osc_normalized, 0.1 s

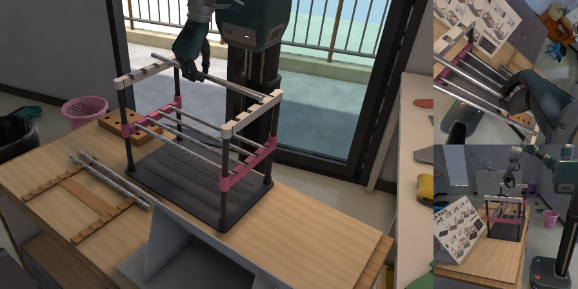R 405 112 1132, -38 -3 -93, 93 -4 -38, 10, tips 15 33 124, 24 58 125, 7 59 125, -10 41 61, -22 40 55. Base. Camera 1080 688 1536, -65 -50 -58, -62 78 2

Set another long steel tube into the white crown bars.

[0.001, 0.001, -0.019, 0.000, 0.000, 0.000, 1.00, 0.000, 0.000, 0.000, 0.000, 0.000, 0.000, 0.000, 0.000, 0.000, 0.000, 0.000, 0.000, 0.000, 0.000, 0.000, 0.000, 0.000, 0.000]
